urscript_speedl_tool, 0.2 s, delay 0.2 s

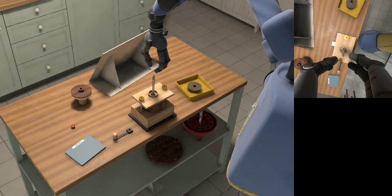R 48 954 1366, -1 100 0, 76 1 -65, 30, tips 0 -27 176, 15 26 178, -15 26 179. Camera 2122, 1 64 76, 100 -1 0

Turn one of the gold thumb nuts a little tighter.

speedl(in_tool([0.082, 0.054, 0.202, 0.01, -0.01, -1.54]), a=5)
rq_move(206)
set_thumb([0.000, 0.000, 0.000])
set_index([0.000, 0.000, 0.000])
set_middle([0.000, 0.000, 0.000])
